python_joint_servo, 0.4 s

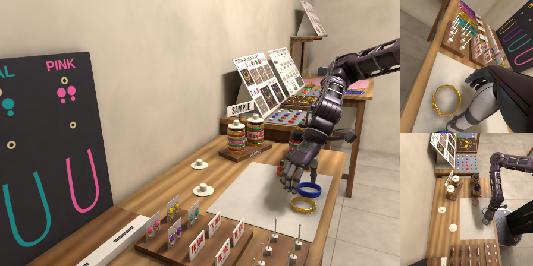R joints 65 49 -103 125 35 -44 39, 375 -50 63, 0 0 -100, 57 82 0, 74, tips 13 -4 105, 18 82 105, 3 82 105, -11 83 103, -23 83 89. Torso joints 674. Base. Camera 388 688 454, 33 -89 -32, -94 -34 -4
arm.servo_j([1.143, 0.857, -1.792, 2.179, 0.606, -0.764, 0.685])
arm.gripper.move(0.074)
arm.move_thumb(0.013, -0.004, 0.105)
arm.move_index(0.018, 0.082, 0.105)
arm.move_middle(0.003, 0.082, 0.105)
arm.move_ring(-0.011, 0.083, 0.103)
arm.move_little(-0.023, 0.083, 0.089)
torso.move(0.674)
base.move(0.000, 0.000, 0.000)

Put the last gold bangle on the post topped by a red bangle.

arm.servo_j([1.114, 0.826, -1.782, 2.165, 0.570, -0.777, 0.707])
arm.move_middle(0.004, 0.083, 0.105)
arm.move_ring(-0.011, 0.082, 0.103)
